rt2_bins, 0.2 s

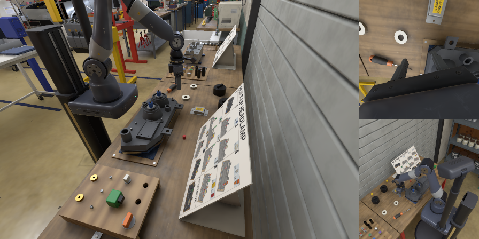R 438 108 994, -1 0 -100, 35 -94 0, 63. Base. Camera 649 -701 1417, -20 76 -63, 97 23 -3

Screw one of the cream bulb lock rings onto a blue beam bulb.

0 139 156 118 128 128 141 106 128 128 128
